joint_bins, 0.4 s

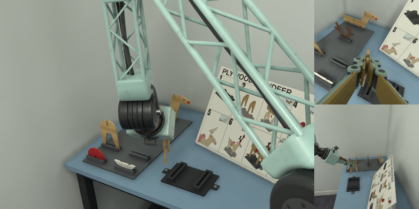R joints 23 50 133 43 -51 4, 625 -447 147, 28 -69 -66, -93 -37 -1, 5. Torso joints 162. Camera -16 448 845, 53 -71 -47, -82 -56 -8

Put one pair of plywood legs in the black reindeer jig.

117 131 116 197 134 122 0 128
